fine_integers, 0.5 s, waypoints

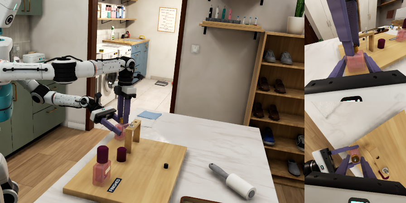R 614 -214 125, 0 0 -100, 22 -98 0, 44. L 620 -223 70, 54 -79 -29, -83 -56 0, 66. Camera 245 -1422 603, 37 88 -29, 93 -36 9
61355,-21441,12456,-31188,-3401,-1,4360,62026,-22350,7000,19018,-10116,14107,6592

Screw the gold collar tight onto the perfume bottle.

61365,-21445,12465,-31202,-3383,-44,2160,62034,-22369,7000,19032,-10124,14098,5209
